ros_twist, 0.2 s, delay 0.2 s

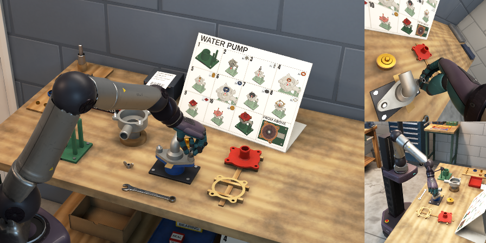R 582 -149 96, 0 0 -100, 79 -61 0, 8, tips 16 35 124, 24 57 125, 7 57 125, -10 41 62, -21 39 56. Base. Camera -594 -1039 1187, 65 51 -56, 63 -78 2

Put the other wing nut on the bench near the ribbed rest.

twist: {linear: {x: 0.000, y: -0.001, z: 0.046}, angular: {x: 0.00, y: 0.00, z: 0.00}}
gripper: {position: 0.000}
thumb: {thumb_x: 0.000, thumb_y: 0.000, thumb_z: 0.000}
index: {index_x: 0.000, index_y: 0.000, index_z: 0.000}
middle: {middle_x: 0.000, middle_y: 0.000, middle_z: 0.000}
ring: {ring_x: 0.000, ring_y: 0.003, ring_z: -0.005}
little: {little_x: 0.000, little_y: 0.000, little_z: 0.000}
cmd_vel: {linear: {x: 0.000, y: 0.000}, angular: {z: 0.00}}
